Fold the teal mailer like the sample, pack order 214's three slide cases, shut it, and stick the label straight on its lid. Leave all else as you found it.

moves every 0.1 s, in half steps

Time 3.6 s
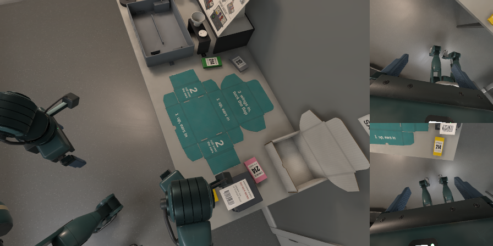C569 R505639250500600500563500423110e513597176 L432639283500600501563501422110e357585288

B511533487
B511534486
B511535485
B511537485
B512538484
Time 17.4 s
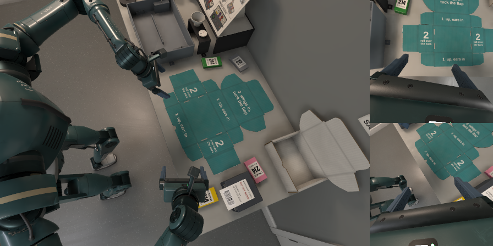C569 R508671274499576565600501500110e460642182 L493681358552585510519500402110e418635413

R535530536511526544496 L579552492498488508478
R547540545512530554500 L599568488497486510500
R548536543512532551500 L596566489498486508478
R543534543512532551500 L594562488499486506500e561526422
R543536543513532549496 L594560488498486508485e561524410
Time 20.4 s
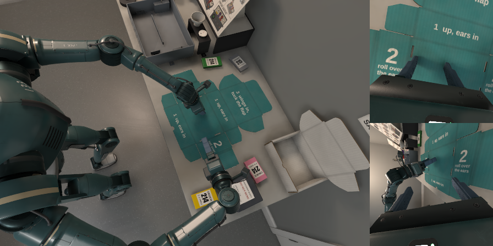C569 R533690298482547586543583464099e479661211 L531719352541590515538498408065e443655374

L422530493503502508500
L424530494
L425530492
L427528493
L424528494502504510500
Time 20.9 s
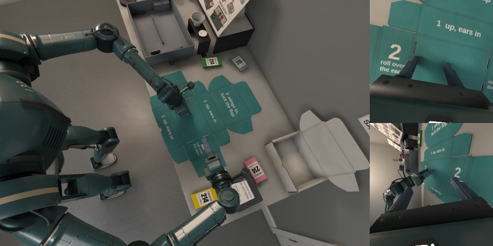C569 R533690298482547586543583464099e479661211 L515719350541590515538498407065e437654388

L426528495e479504532
L424528494e481502528
L425526492503502508500
L425526492
L425524492503504508500
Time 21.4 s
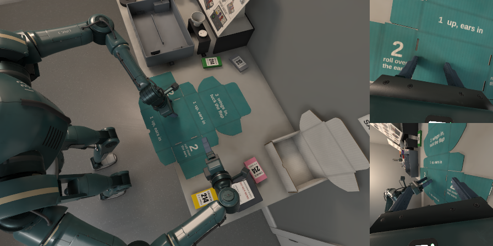C569 R533690298482547586543583464099e479661211 L499719347541590514537498407066e431654397

L424524494
L426524495
L429522494e485504515
L448522495
L473522500502502510500
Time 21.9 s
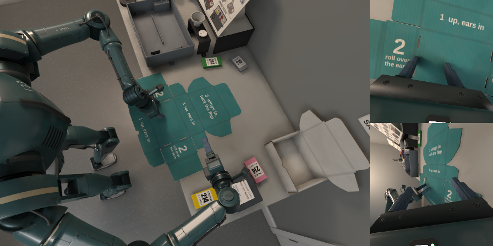C569 R533690298482547586543583464099e479661211 L486719346541590514536498407065e427654402

hold
hold
R503508506502504510500 L486496497504498500504
R507516513504508518500 L481476490510494489500
R508518515506510523500 L472472467517494468500
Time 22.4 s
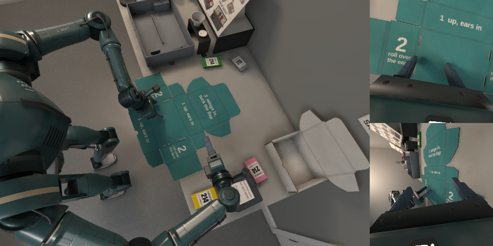C569 R534692300481544588534587464099e479662212 L483716344546587519538500408069e427654402

R508518515506510523500 L455484445523498451500
R508518515507510522500e506508519 L445492433525502443500
R508518515507510522500 L447494434523502444500e538548414
R509518514506510523500 L460506452512500464500
R507520513506510523505 L475520474
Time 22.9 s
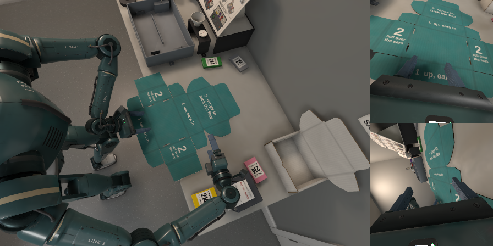C569 R536696303480534592511594467099e480665218 L470716329575557532539500408069e435665385

R503524511 L492528494501500498500
R501528507501502503509 L498528499
R498530504500500500500 L502526501
R496528507 L503526504
R492518528504500502500
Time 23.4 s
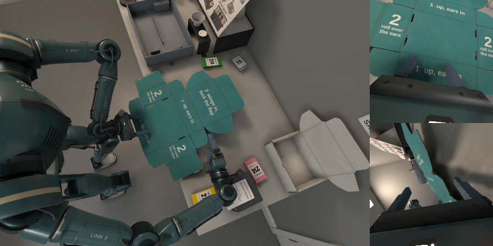C569 R536703306481532593506595468108e480669222 L470723329576557532539500408069e434669383

R487506550508500502500 L501506503
R483504563509498500500
R484502561509498500500
R484502561508498502500
R485502555508500502500 L500496500
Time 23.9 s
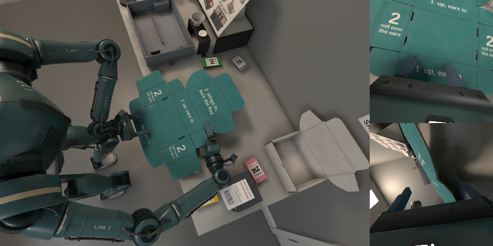C569 R531704322479524595505597476108e480673231 L470723329576557532539500408069e434669383

R490502536506500501500 L500474500e508484502
R496500512 L508454502e511470508
L540454514e508460520
L575466530e502456530
L592478539e499460531
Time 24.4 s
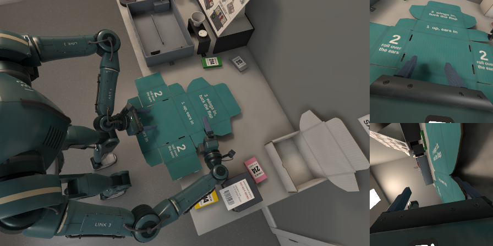C569 R530704325479522595505597478108e480674233 L481714333576557532539500408069e435661387

L591488538e499468524
R498498499 L558510523e497492510
L522532509e496512498
R498498499 L504546502e497520492
R498498499 L502544501
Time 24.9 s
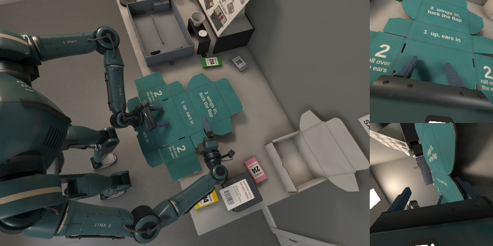C569 R530704325479523595505597478108e480675233 L492718338577556532539499408069e435660389

L500532500
hold
L494528503
hold
R499494502501498498488
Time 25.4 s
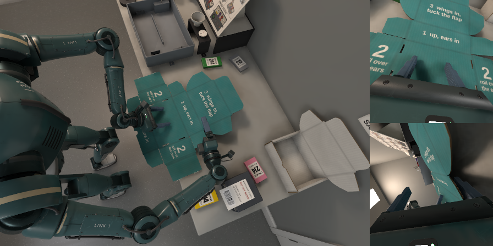C569 R529704324479523595506597478109e479675233 L493718337578554532538499408069e435661389

R488486501508488480500e501494494
R474476498518478457483
R465472493523472447500
R458478489526470446491
R452484484527470444500
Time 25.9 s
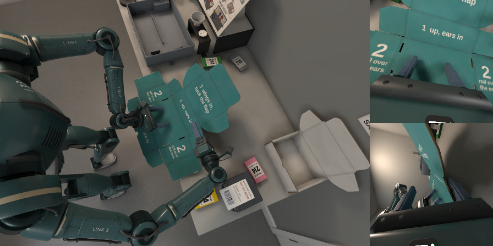C569 R522699321468518593547588499082e478676229 L492718337578554531538498408069e435661388

R448488482528470447493
R444494477530472448500e484514474
R443502475530472448493
R443516475525472443500
R449524478519474442496
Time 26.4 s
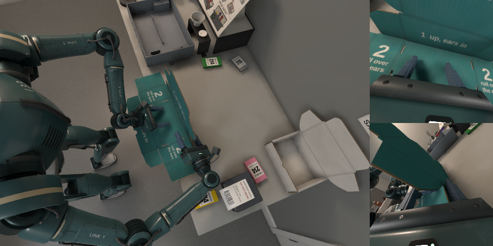C569 R508699315455515588580550532066e474679223 L492719338578554532538499408069e435661389

R456534481508476441500
R462538482500478439500
R468542483496478439500e493490469
R473546483494478443500e496488473
R485532490495486466500
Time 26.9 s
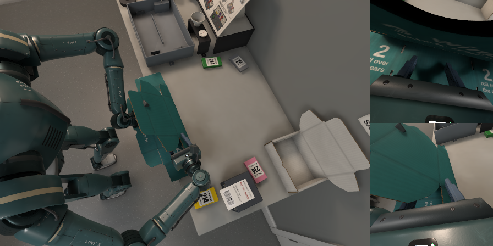C569 R499708310454539579587503550066e471679215 L492719338578554532539499408069e435661389

R501512494497498489496
R540492485496512500500
R577480470492526503491
R598488463491542500500
R597508465489548499496 L495522502499502511500
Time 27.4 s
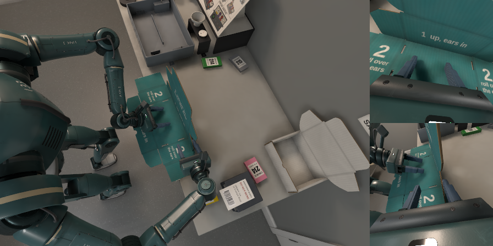C569 R515706304473545585596503529052e471676212 L492719338578554532538499408069e435661388

R571512472488538498500 L495500502501510516500
R546506481488524496495 L498476504502520522496
R531502484488516496500 L506472505501534528500
R527502483488514496496e505480487 L508484502502548535496e483428550
R527504483488516496500 L507496504501554537500e480428546
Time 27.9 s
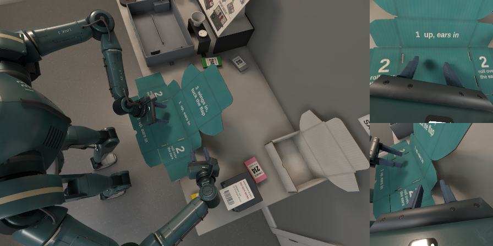C569 R526708299491555583600502509043e471672207 L493714338569571511509506401061e432650397

R529504484488516496493 L505496503500556538497e481430535
R526504489488514498500 L503496504500556538500
R528504494488514498491 L502496505500556538496
R527506500488516498500 L500498504503556538500
R523506508488516501491 L501498503508556536500
